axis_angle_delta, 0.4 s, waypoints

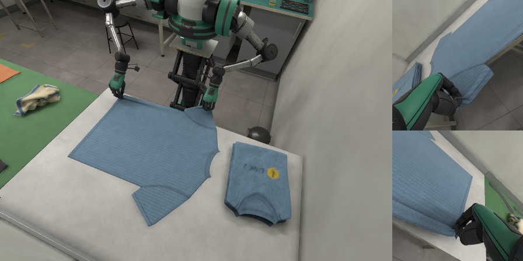R 476 -262 34, -2 -1 -100, 100 0 -2, 0, tips 12 51 119, 18 54 125, 3 57 125, -12 51 122, -28 53 109. L 348 242 42, 0 0 -100, -100 -1 0, 0, tips 12 -44 121, 17 -57 125, 4 -57 124, -12 -52 122, -28 -54 110. Base. Camera 1102 418 856, -56 -16 -81, -37 92 7

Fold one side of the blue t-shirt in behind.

right position: 0.4 0.0 1.0; rotation: 0.48 0.85 -0.22 0.8; thumb: 0.7 1.9 -1.1; index: 0.2 -1.8 -0.8; middle: 0.2 -0.9 -0.5; ring: 0.0 0.0 0.0; little: 0.0 0.1 0.0
left position: 0.7 0.0 3.1; rotation: -0.09 1.00 0.03 0.8; gripper: 0.0; thumb: 0.8 -2.6 -1.4; index: 0.3 2.0 -0.8; middle: 0.1 0.7 -0.3; ring: 0.0 0.0 0.0; little: 0.0 0.0 0.0
